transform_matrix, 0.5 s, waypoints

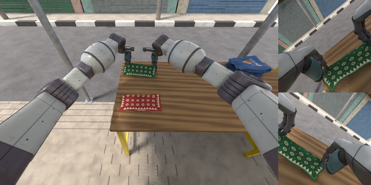R 966 -121 903, -1 0 -100, 99 -10 -1, 0, tips 23 52 151, 30 71 154, 6 70 153. L 996 95 904, 0 1 -100, -98 18 0, 0, tips 23 -51 151, 30 -70 154, 6 -67 152. Base. Head 0 48. Camera 206 0 1415, 67 0 -74, 0 -100 0
right matrix: 0.101 0.995 -0.011 0.966 0.995 -0.101 -0.003 -0.121 -0.004 -0.011 -1.000 0.903; gripper: 0.000; thumb: 0.023 0.052 0.151; index: 0.030 0.071 0.154; middle: 0.006 0.070 0.153
left matrix: -0.185 -0.983 0.001 0.996 -0.983 0.185 0.011 0.095 -0.011 0.001 -1.000 0.904; gripper: 0.000; thumb: 0.023 -0.051 0.151; index: 0.030 -0.070 0.154; middle: 0.006 -0.067 0.152
base: 0.000 0.000 0.000
head: 0.001 0.839

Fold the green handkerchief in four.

right matrix: 0.101 0.995 -0.010 0.978 0.995 -0.101 -0.002 -0.122 -0.003 -0.010 -1.000 0.934; thumb: 0.024 0.070 0.143; index: 0.029 0.057 0.148; middle: 0.006 0.065 0.150
left matrix: -0.185 -0.983 0.003 1.008 -0.983 0.185 0.011 0.093 -0.012 -0.001 -1.000 0.935; thumb: 0.025 -0.070 0.143; index: 0.029 -0.055 0.148; middle: 0.006 -0.064 0.150
head: -0.002 0.840
